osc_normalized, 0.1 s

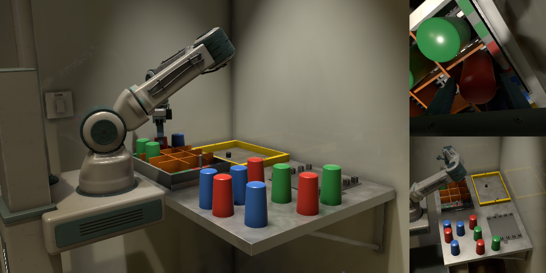R 373 280 96, 0 0 -100, 49 87 0, 60. Base. Camera -288 -1002 413, 54 81 -21, 83 -56 -3

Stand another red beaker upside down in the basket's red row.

[0.000, 0.000, 0.027, 0.000, 0.000, 0.000, -0.11, 0.000, 0.000, 0.000]
